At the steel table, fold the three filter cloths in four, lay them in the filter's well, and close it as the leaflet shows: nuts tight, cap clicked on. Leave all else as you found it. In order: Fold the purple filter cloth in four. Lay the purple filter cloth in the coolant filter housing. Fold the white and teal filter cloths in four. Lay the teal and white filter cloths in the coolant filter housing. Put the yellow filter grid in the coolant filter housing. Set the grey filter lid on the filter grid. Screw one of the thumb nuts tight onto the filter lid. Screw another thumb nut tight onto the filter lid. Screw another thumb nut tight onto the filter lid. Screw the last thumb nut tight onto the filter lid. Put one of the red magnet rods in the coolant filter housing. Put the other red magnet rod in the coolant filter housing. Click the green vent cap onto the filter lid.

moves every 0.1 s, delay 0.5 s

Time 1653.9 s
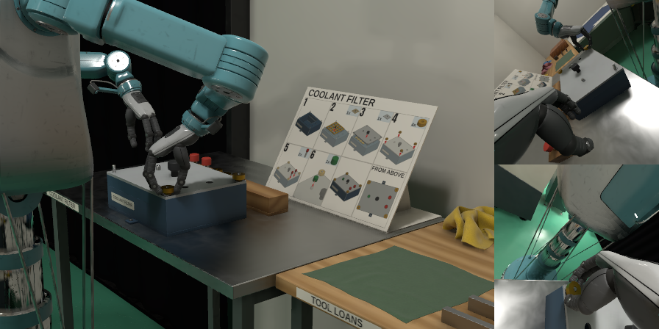C514 R459604604500600500400500504022t514529624i524565625m507567625e496535541 L431600693500600500426500567049t515486624i522421625m504421625e346545699

R500499501501519500500
R500500501500518500500e499496487
R500500501500518500500
R500499501500518500500
R500500501500511500500
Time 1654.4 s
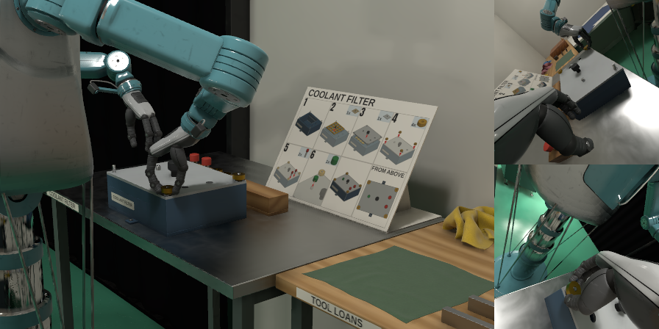C514 R459604604500600500407500538022t515529624i524565625m507567625e496535532 L431600693500600500426500567049t515486624i522421625m504421625e346545699

R500500501500504500500
hold
hold
hold
Re505490505
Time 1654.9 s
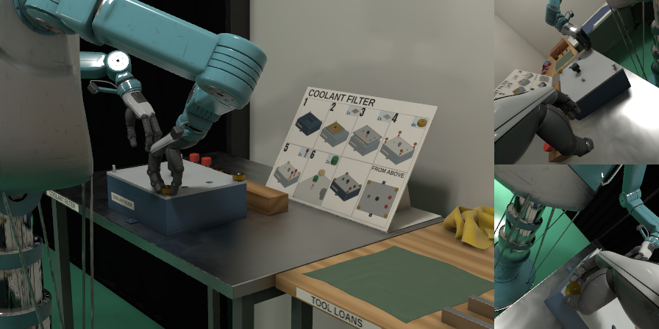C514 R458604604500600500426500567022t515529624i524565625m507567625e495534525 L431600693500600500426500567049t515486624i522421625m504421625e346545698

Re509482509
Re510478512
Re509478513
Re508478514
Re507478515
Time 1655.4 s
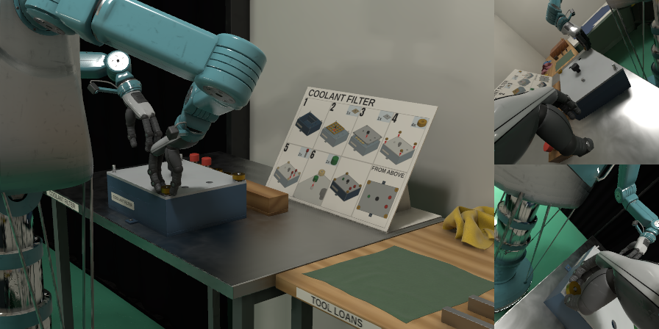C514 R458605604500600500428500570022t515529624i524565625m507567625e495534524 L431600693500600500426500567049t515486624i522421625m504421625e346545698

Re506477517
Re505477519
R501500501500504499500e504479515
R501500500500511499500e502487505
R500499500500516500500
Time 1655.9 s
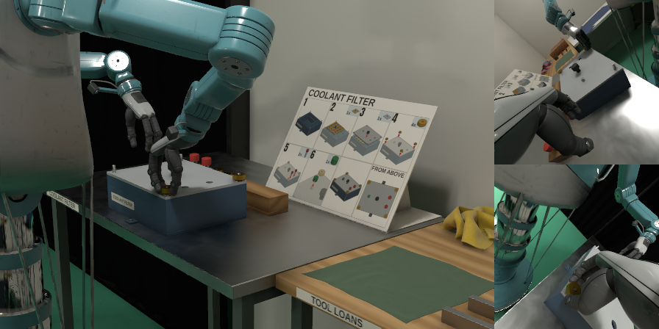C514 R458605604500600500428500570022t515529624i524565625m507566625e499523530 L431600693500600500426500567049t515486624i522421625m504421625e346545699

R500499500500518500500
R500500500500519500500t502516496i499495499m499491497
R500500501500519500500t503515496
R500500501500519500500
R500500500500519500500m499492497
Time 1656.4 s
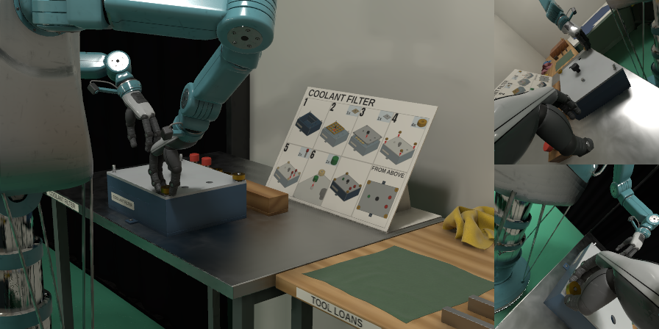C514 R458604604500600500436500577022t515529624i524565625m507566625e502513536 L431600693500600500426500567049t515486624i522421625m504421625e346545699

R500500500500519500500
R500500500500519500500
R500500500501519500500
R500500500501519500500
R500500500500519500500
